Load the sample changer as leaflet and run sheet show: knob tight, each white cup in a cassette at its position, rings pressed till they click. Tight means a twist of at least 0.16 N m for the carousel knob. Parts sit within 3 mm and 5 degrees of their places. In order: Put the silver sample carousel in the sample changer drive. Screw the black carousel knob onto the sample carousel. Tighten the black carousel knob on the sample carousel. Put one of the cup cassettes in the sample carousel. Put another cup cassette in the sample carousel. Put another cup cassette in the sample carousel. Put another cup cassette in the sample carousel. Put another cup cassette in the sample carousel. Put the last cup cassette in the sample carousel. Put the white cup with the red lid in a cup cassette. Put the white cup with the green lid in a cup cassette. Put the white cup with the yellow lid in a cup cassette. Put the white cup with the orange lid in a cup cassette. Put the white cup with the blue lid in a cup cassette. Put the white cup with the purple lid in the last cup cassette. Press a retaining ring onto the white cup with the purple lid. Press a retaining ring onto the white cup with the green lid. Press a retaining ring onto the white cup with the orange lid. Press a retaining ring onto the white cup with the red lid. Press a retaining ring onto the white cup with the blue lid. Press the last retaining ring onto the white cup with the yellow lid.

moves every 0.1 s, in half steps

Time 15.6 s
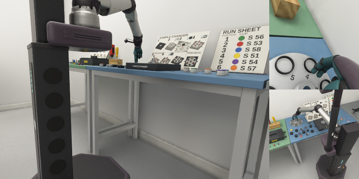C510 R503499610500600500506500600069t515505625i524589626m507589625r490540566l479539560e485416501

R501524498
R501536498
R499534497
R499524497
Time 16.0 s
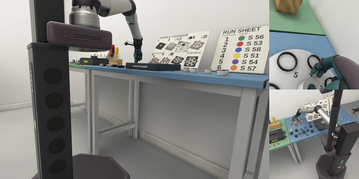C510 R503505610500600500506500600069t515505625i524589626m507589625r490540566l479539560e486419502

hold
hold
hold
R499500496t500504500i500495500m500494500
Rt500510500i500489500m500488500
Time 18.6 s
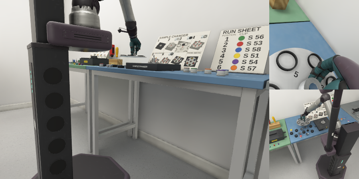C510 R497485565500600500536500593034t515521624i524569625m506569625r490542556l478541552e468374476

R522462354498532499500r500502499l500501499
R530466354498530499500
R540468355500530500500
R550472356499530502500
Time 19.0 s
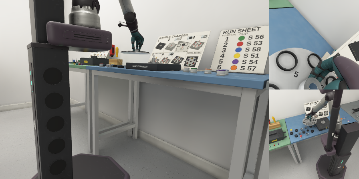C510 R502479540500600501554499584034t515521624i524569625m506569625r490543556l478542551e459364461

R559474361499530502500
R567480364497530501500
R573484370498530499500
R578490380498528499500
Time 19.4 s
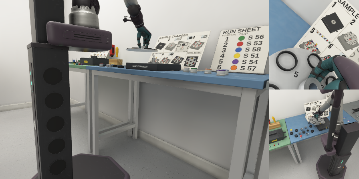C510 R513476516500600501569500573034t515521624i524569625m506569625r490543555l478542551e458359448

R578494393498526499500
R570504413498518499500
R557510432500512500500
R539518458500506500500
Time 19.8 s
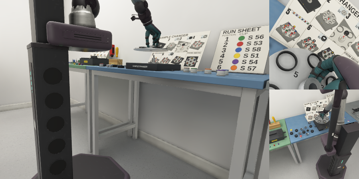C510 R526477500500600500577500564034t515521624i524569625m506569625r490543555l478542551e462359442

R522518476
R507514490
hold
hold
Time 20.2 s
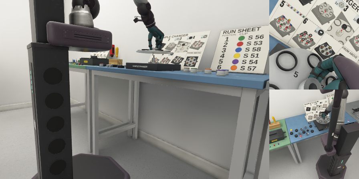C510 R529480497500600500578500563034t515521624i524569625m506569625r490543555l478542551e467360442

hold
hold
hold
R498496499
hold
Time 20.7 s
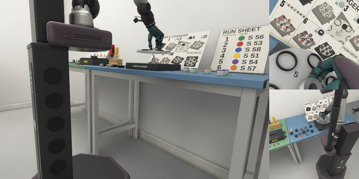C510 R529480497500600500578500563034t515521624i524569625m506569625r490543555l478542551e466360442

hold
hold
R503504497500506500500
R505512497500510500500
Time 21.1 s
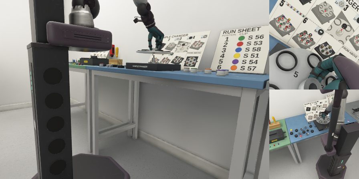C510 R529481497500600500579500561034t515521624i524569625m506569625r490543555l478542551e466360442

R505520497
R503524499
R501526496
R499528497
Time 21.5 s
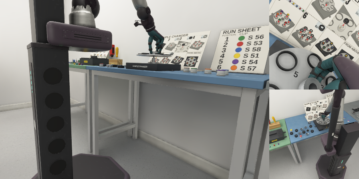C510 R530486497500600500581500559033t515521624i524569625m506569625r490543555l478542551e469362447

R499524497
R499522497
R499520497
R499518497
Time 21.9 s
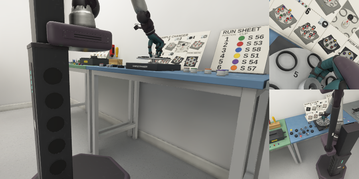C510 R530491497500600500581500559033t515521624i524569625m506569625r490543555l478542551e472364450

R501516498
R501514498
R501512498
R499508497i498483495m500488496
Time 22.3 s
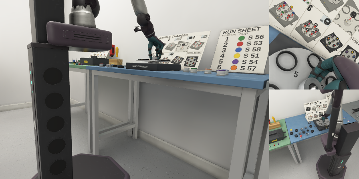C510 R530494497500600500581500559033t515521624i524569625m506569625r490543555l478542551e475365452

R499504497
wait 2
R498498499t502522495i497487497m499491497
R498494499t501508499i499496499m500497499
R499484497t500499500i500501500m500501500
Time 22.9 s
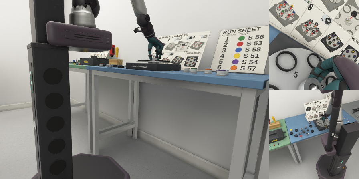C510 R530495497500600500581500559034t515520624i524570626m506570625r490543555l478542551e475366453

R499470497t500497500i501503500m501503500
R496456501t500496500i500505500m500505500
R490452505500498500500t500494500i500509500m500509500r500498504l500498503
R471464520500494500500t500496500i499507500
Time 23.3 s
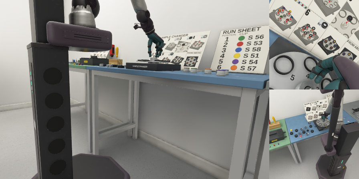C510 R529488498500600500580500559045t515515625i525575626m507575625r490543556l478542551e470363450

R448478538500488500500t500499500m500504500r500498507l501498506
R420494558500478500500l501499503
R403504574500470500500r500500502
R389514584500464500500r500500502l500500502
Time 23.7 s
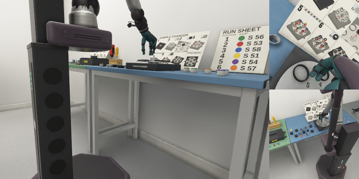C510 R517486507500600500573500568050t515514625i524579626m507579625r490541563l479540556e463361452

R381520588500462500500r500500502
R381526590500460500500
R381528588500460500500r500500502l500500502
R383532589502462501500
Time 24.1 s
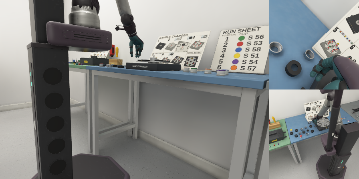C510 R497490523501600499555500584050t515514625i524579626m507579625r490541565l478539558e459363460

R386536585502462501500r500499501
R396538576501466503500l501500501
R413536562501472503500
R440532544502482501500
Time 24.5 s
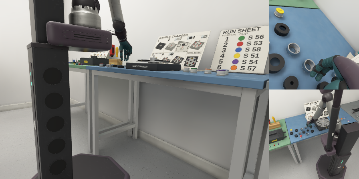C510 R478497537500600500536500593050t515514625i524579626m507579625r490540566l479539560e457368471

R462526526
R481516513
hold
hold
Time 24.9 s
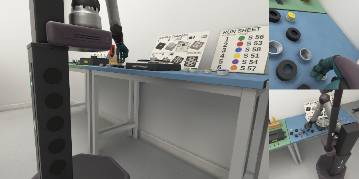C510 R473501541500600500532500595050t515514625i524579626m507579625r490540566l479539560e455370476

hold
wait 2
R499510496
R500522494
R499534496
